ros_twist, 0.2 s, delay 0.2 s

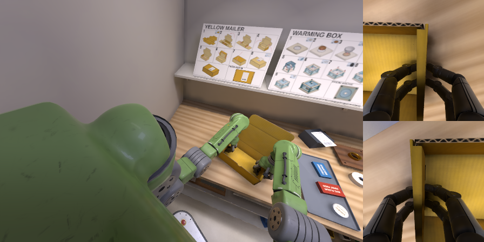R 608 17 19, 0 0 -100, -19 98 0, 2, tips 18 -11 146, 18 7 144, -18 6 145, -18 -12 146. L 567 241 35, 0 0 -100, -18 98 0, 7, tips 18 11 144, 18 -12 143, -18 -13 143, -18 10 144. Base. Head 54 46. Camera 80 66 739, 40 56 -72, 81 -58 0

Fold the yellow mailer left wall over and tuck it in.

right_twist: {linear: {x: 0.000, y: 0.000, z: 0.000}, angular: {x: 0.00, y: 0.00, z: 0.00}}
right_gripper: {position: 0.000}
right_thumb: {thumb_x: 0.000, thumb_y: 0.000, thumb_z: 0.000}
right_index: {index_x: 0.000, index_y: 0.000, index_z: 0.000}
right_middle: {middle_x: 0.000, middle_y: 0.000, middle_z: 0.000}
right_ring: {ring_x: 0.000, ring_y: 0.000, ring_z: 0.000}
left_twist: {linear: {x: 0.000, y: -0.001, z: 0.002}, angular: {x: 0.00, y: 0.00, z: 0.00}}
left_gripper: {position: 0.000}
left_thumb: {thumb_x: 0.000, thumb_y: -0.005, thumb_z: -0.003}
left_index: {index_x: 0.000, index_y: 0.005, index_z: -0.006}
left_middle: {middle_x: 0.000, middle_y: 0.005, middle_z: -0.006}
left_ring: {ring_x: 0.000, ring_y: -0.010, ring_z: -0.005}
cmd_vel: {linear: {x: 0.000, y: 0.000}, angular: {z: 0.00}}
head: {pan: 0.00, tilt: 0.00}
